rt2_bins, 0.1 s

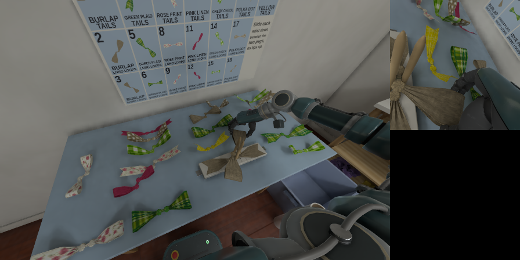R 447 -346 926, -2 5 -100, 58 81 3, 55, tips 15 12 125, 23 81 125, 6 82 125, -10 43 56, -22 41 51. Base. Head -17 49. Camera 127 -29 1408, 63 -19 -75, -30 -96 0

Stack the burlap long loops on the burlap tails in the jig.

0 127 128 122 128 128 128 149 128 128 128 128 128 128 128 128 128 128 128 128 128 128 128 128 128 128 128 128
